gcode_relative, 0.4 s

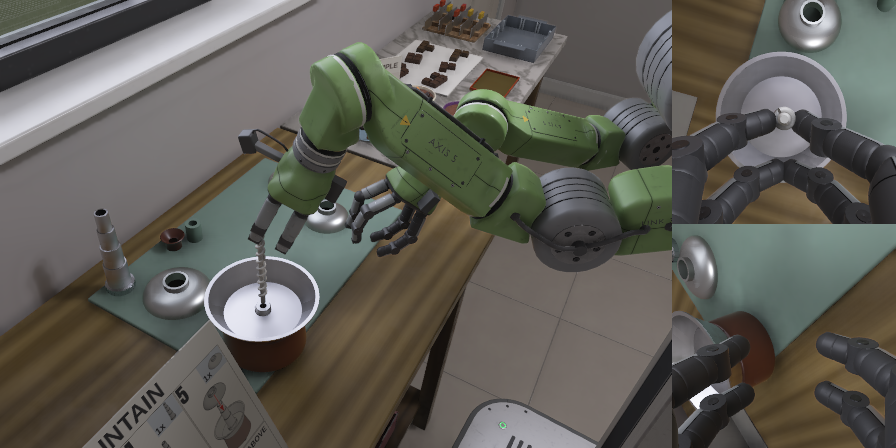R 432 201 140, 42 46 -78, -52 -58 -63, 42, tips 18 -29 146, 18 29 146, -18 29 147, -18 -29 146. L 482 381 245, 36 10 -93, 31 -95 2, 8, tips 18 11 146, 18 -13 146, -18 -5 145, -18 5 145. Base. Camera 106 842 765, 40 -65 -64, -83 -55 5

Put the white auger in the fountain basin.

T2 G91 G1 X-0.4 Y0.5 Z-14.5 A-0.2 B0.5 C0.0 S0.0
